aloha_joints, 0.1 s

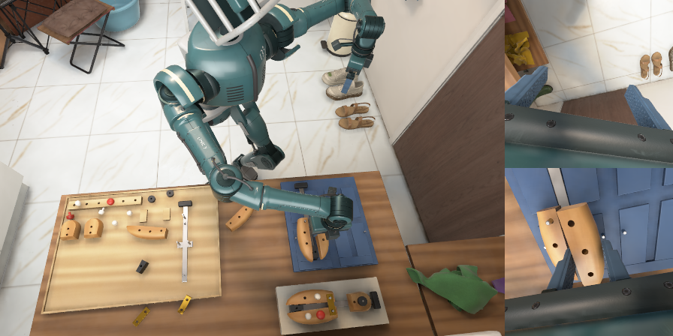R joints 86 17 -87 53 -94 89 -107, 606 -137 844, 0 1 -100, 61 80 0, 37. L joints 106 80 -83 128 -73 106 -107, 317 322 981, -1 0 -100, -39 92 0, 110. Torso joints 303. Base. Camera 618 -482 1756, -32 34 -89, 70 71 2
[1.848, 1.393, -1.449, 2.227, -1.276, 1.852, -1.861, 1.00, 1.503, 0.291, -1.525, 0.923, -1.634, 1.549, -1.860, 0.34, 0.303, 0.000, 0.000, 0.000]

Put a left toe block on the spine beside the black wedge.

[1.848, 1.393, -1.449, 2.227, -1.276, 1.852, -1.861, 1.00, 1.474, 0.287, -1.534, 0.914, -1.646, 1.517, -1.865, 0.01, 0.303, 0.000, 0.000, 0.000]
